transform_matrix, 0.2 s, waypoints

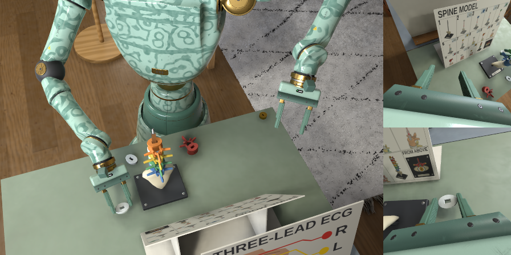R 607 -23 43, 58 46 -67, 62 -78 1, 45. L 387 440 277, 63 -9 -77, -15 -99 -1, 59. Base. Camera 1144 300 1218, -59 -11 -80, -19 98 0
right matrix: 0.524 0.624 0.579 0.607 0.424 -0.781 0.458 -0.023 0.738 0.005 -0.674 0.043; gripper: 0.045
left matrix: 0.762 -0.145 0.631 0.387 -0.116 -0.989 -0.087 0.440 0.637 -0.006 -0.771 0.277; gripper: 0.059
base: 0.000 0.000 0.000

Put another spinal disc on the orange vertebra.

right matrix: 0.519 0.633 0.575 0.611 0.428 -0.774 0.466 -0.022 0.740 0.004 -0.672 0.083; gripper: 0.035
left matrix: 0.763 -0.145 0.630 0.387 -0.116 -0.989 -0.087 0.439 0.636 -0.006 -0.771 0.277
